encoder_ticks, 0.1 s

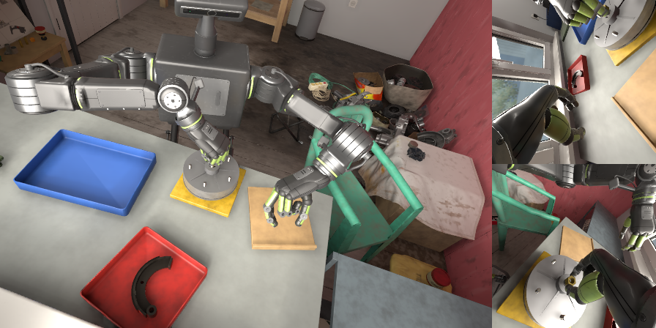R joints 110 28 -84 120 -83 60 -152, 332 46 119, -1 0 -100, 34 94 0, 6, tips 16 32 124, 16 61 125, 6 45 63, -10 43 55, -22 42 51. L joints 83 51 -48 93 98 -80 -59, 540 214 173, 54 -1 -84, 1 100 0, 42, tips 15 -18 125, 24 -75 125, 7 -76 125, -10 -40 66, -22 -39 60. Torso joints 229. Base. Camera 853 12 733, -64 16 -76, 4 99 16
3296,2369,1090,3418,1100,2732,317,6,16,32,124,16,61,125,6,45,63,-10,43,55,-22,42,51,2990,2624,1500,3110,3164,1140,1372,42,15,-18,125,24,-75,125,7,-76,125,-10,-40,66,-22,-39,60,229,0,0,2048

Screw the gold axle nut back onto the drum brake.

3293,2369,1088,3418,1096,2729,317,0,16,44,120,18,49,121,6,45,63,-10,43,55,-22,42,51,2990,2624,1500,3110,3164,1140,1372,42,15,-18,125,24,-75,125,7,-76,125,-10,-40,66,-21,-39,60,229,0,0,2048
